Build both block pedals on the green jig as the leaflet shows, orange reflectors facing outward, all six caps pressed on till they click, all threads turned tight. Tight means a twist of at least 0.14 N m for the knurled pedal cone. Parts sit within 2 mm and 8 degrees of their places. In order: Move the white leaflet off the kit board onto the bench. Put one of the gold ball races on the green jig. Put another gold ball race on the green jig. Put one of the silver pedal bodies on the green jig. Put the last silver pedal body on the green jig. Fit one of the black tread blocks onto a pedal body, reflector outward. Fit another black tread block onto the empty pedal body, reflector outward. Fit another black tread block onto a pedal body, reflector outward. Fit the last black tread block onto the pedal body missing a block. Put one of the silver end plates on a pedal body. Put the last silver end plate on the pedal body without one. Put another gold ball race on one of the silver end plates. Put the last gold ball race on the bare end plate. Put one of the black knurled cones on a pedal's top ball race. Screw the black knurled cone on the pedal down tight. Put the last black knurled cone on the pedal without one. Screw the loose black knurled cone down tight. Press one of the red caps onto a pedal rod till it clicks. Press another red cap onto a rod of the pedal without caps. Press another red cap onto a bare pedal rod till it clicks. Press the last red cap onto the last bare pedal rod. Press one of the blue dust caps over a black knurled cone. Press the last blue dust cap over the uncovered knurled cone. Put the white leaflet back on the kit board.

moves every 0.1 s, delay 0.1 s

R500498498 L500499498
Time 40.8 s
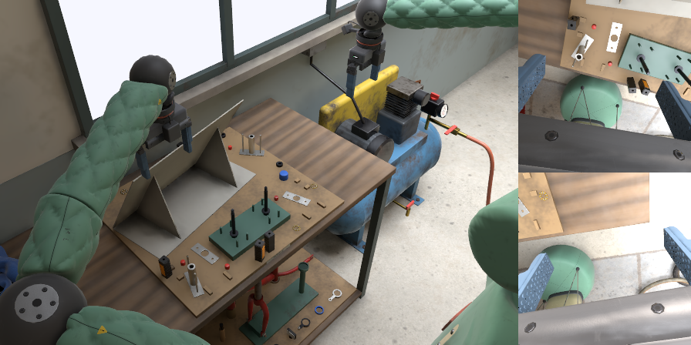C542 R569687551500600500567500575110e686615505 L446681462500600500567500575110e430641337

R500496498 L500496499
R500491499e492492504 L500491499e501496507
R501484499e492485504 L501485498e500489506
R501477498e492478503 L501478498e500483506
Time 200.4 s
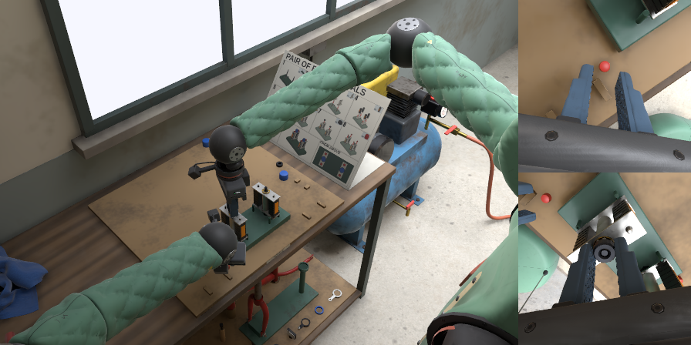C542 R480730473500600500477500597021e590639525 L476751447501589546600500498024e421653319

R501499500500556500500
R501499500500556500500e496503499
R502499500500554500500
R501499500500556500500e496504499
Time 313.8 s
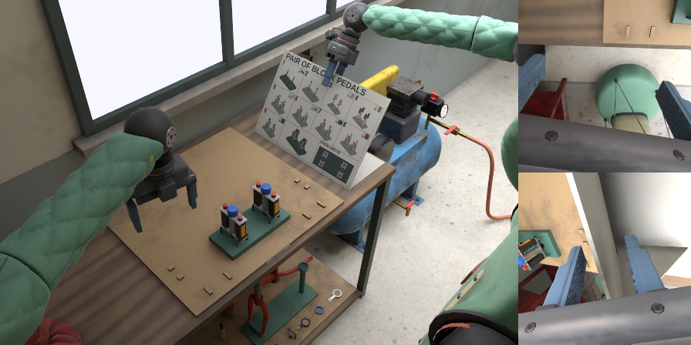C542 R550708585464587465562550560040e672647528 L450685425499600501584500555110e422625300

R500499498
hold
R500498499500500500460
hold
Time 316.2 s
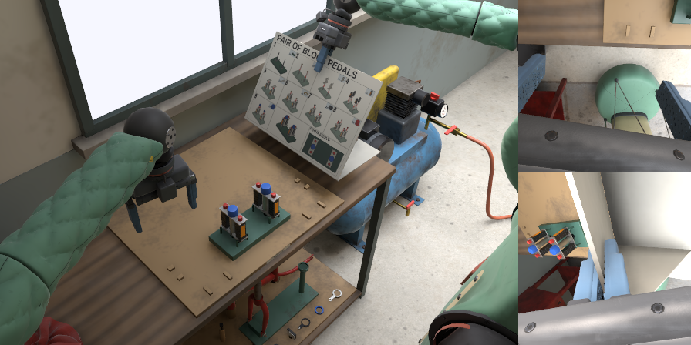C542 R538684570465588469568547556003e671640528 L450685425499600501584500555110e422625300

R469469465501515497500
R467470464501516497500e479485504
R465470464501518498500e476482504
R464471464501518498500e473482504
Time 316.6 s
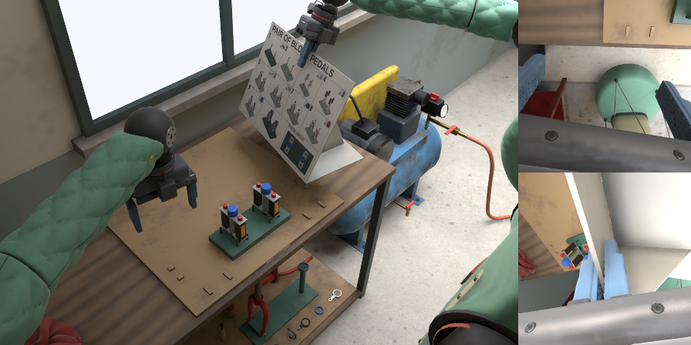C542 R524672555463591480582542539003e667634529 L451685425499600501584500555110e422625300

R463475466501518499500e469482504
R459478466501519499500
R457483468501519499500
R455487469501519500500
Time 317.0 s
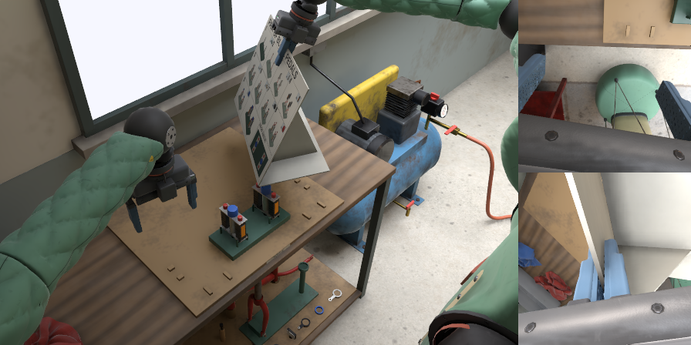C542 R505662539461592495591539511003e652623530 L451685425499600501584500555110e422625300

R454495470501519501500e452485502
R453501471501520502500e448485500
R454507474501519502500e447490499
R453514474501518503500e444494498
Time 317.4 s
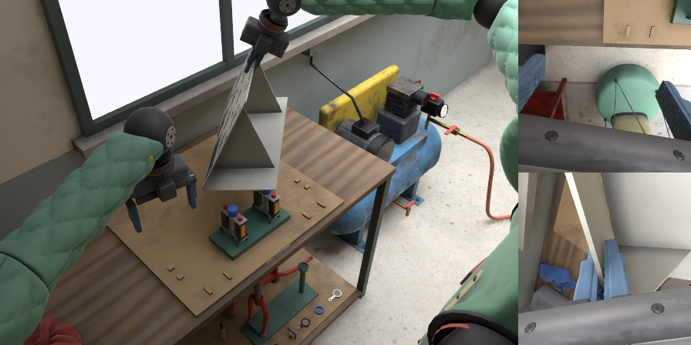C542 R488663529460591507590541488003e639618530 L450685425499600501584500555110e422625301

R454519475501518503500e442496496
R456523476501518503500e443500495
R459527477501517504500e444505494
R461530479501516505500e446509493
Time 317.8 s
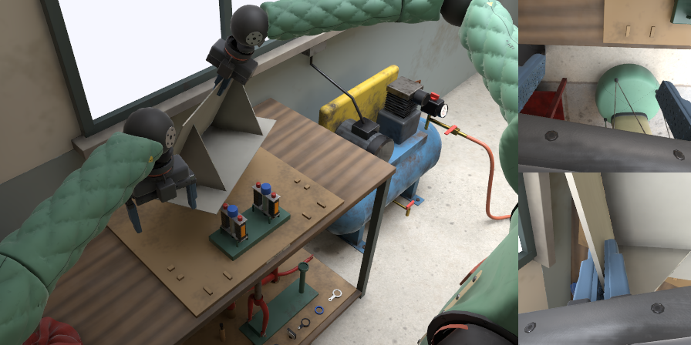C542 R466674517459589521580546462003e613615527 L450685425499600501584500555110e422625300

R465535481501514504500e447514492
R469538482500511504500e450519492
R475543485500507503500e459524494
R484546491e468528496
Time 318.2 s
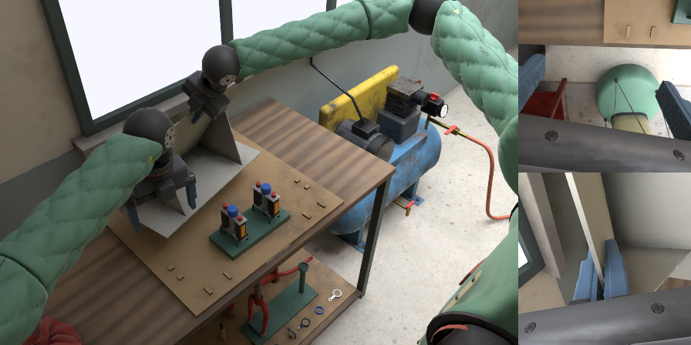C542 R451690510459586529570550449003e596620524 L450685424499600502584500555110e422625300

R492541495e475526497
R499531499e485522499
R503517500e489515499
R503508500
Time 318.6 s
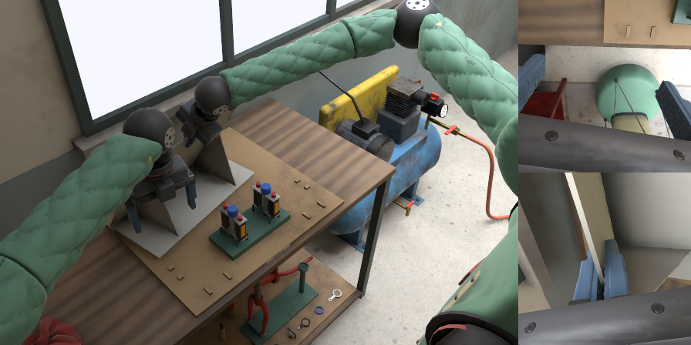C542 R449704508459586529570550449003e592626524 L450685424499600502584500555110e422625300

hold
hold
hold
R502499500501500500500
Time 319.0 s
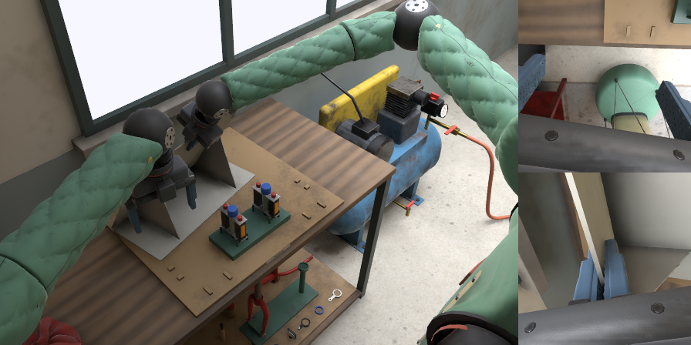C542 R449705508459587529570550449003e591627524 L450685424499600502584500555110e422625300

hold
R501498500500500500540
R501497500500500500540
R501498500500500501540
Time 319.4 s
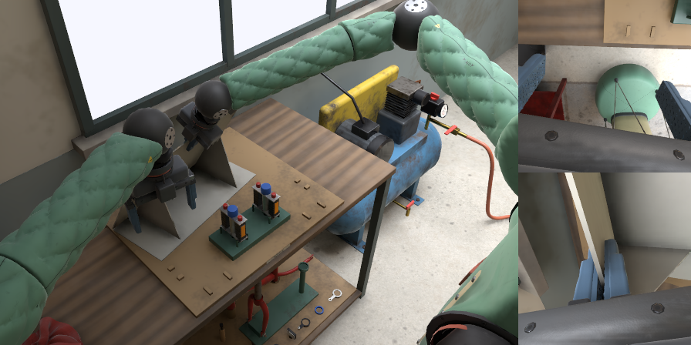C542 R449706508460587529571550450003e591627524 L450685424499600502584500555110e422625300

R502498500500500501540
R502499500500500500540
R501499500500500500540
R501499500500500500540
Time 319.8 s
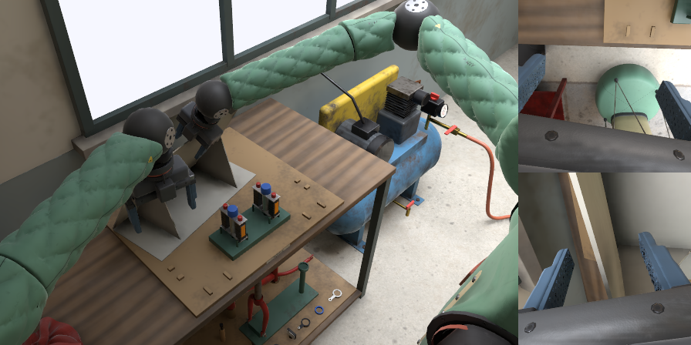C542 R449705508459587529570550450076e591627524 L450685424499600502584500555110e422625300

R502499500500500500526
hold
hold
R502497499
R503493498499500499500
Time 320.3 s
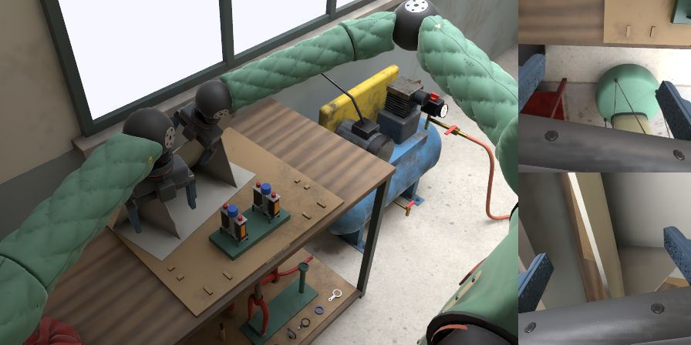C542 R449705508459587529570550450110e591627524 L450685424499600502584500555110e422625300

R506487496497500496500
R508477495494501491500
R509467495491501487500e487487493
R508460494489500486500e485486492
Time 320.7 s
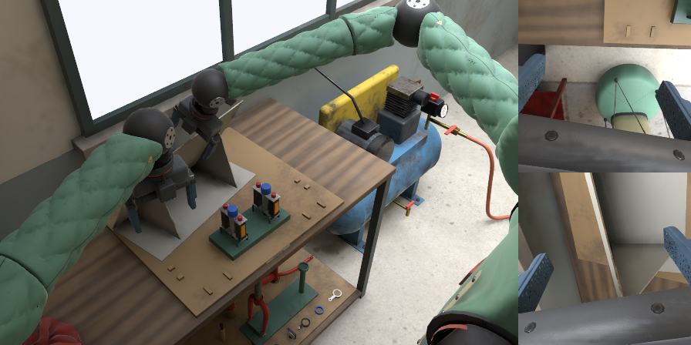C542 R451699507468592524574540446110e591625523 L450685424499600502584500555110e422625300

R508460494488500485500e482489491
R507468495489500486500e480494491
R505480496491500489500e480499492
R504490498495500493500
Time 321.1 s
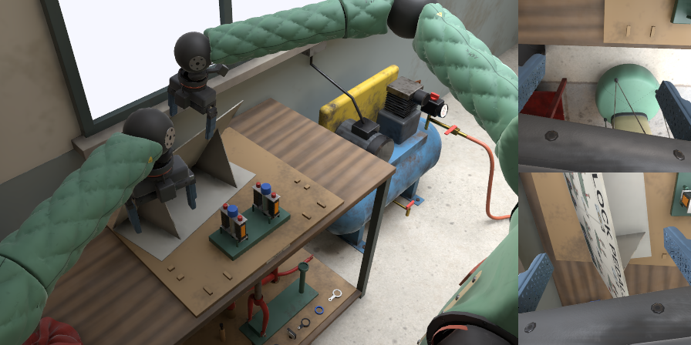C542 R454685504487599509580515442110e587618520 L450685424499600502584500555110e422625300

hold
R502498500
hold
hold
hold
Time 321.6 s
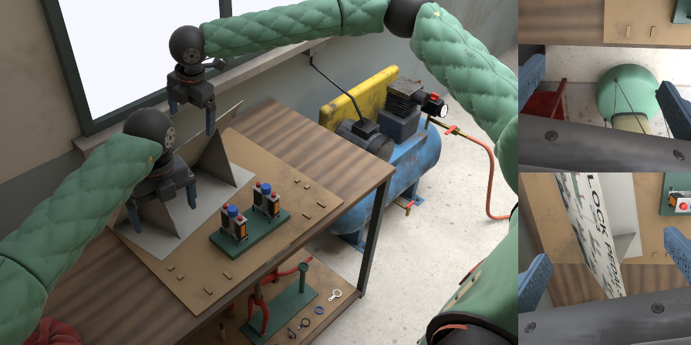C542 R454683504492599506581510442110e585617519 L450685424499600502584500555110e422625300

R502499501
R503500502
hold
hold
hold
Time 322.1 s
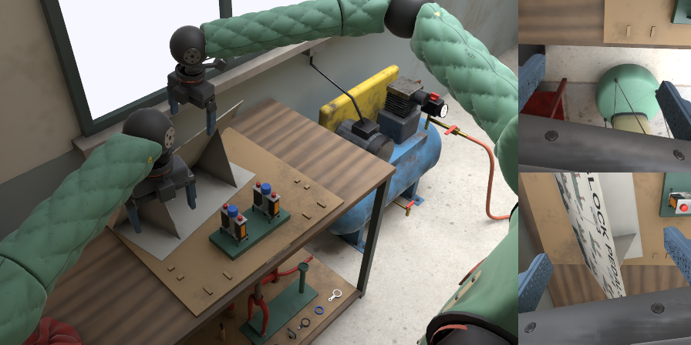C542 R455684505492599506581510442110e585617520 L450685424499600502584500555110e422625300

hold
hold
hold
hold
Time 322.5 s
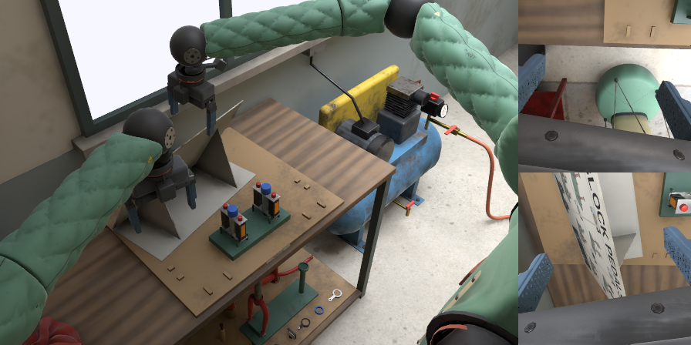C542 R455684505492599506581510442110e585617520 L450685424499600502584500555110e422625300

hold
hold
hold
hold
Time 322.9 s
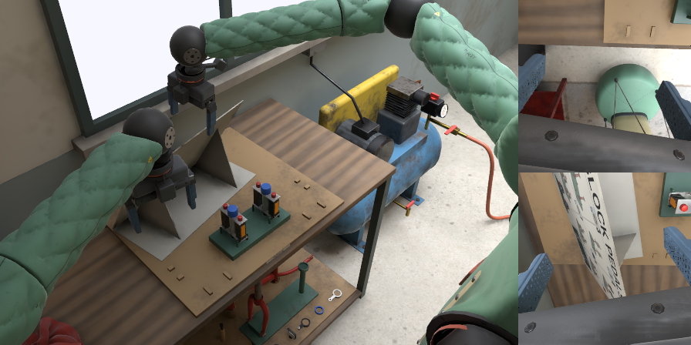C542 R455684505492599506581510442110e585617520 L450685424499600502584500555110e422625300

done
